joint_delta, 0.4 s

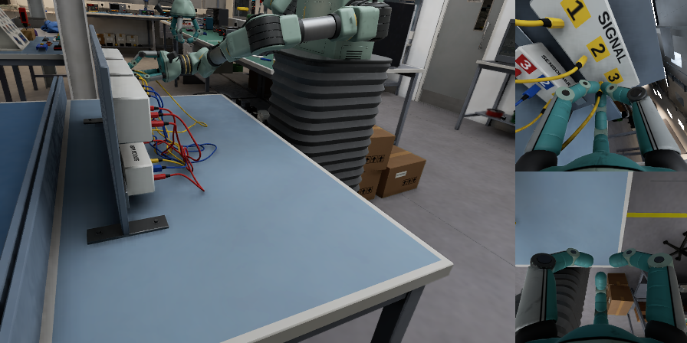R joints 126 45 -126 98 -95 94 -46, 495 -294 231, 0 0 -100, -50 -87 0, 26, tips 0 -21 132, 18 11 132, -18 10 133. L joints 84 3 -112 78 24 -90 -41, 728 -29 178, 100 1 -9, 9 0 100, 3, tips 0 8 146, 9 -6 146, -9 -6 146. Torso joints 399. Base. Camera 839 1050 384, -42 -79 -46, -90 43 8

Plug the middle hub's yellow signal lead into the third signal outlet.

R497497500494501500497501t500500500i500500500m500500500 L498497498489497507499497t501487493i483511489m516511489 B500500500
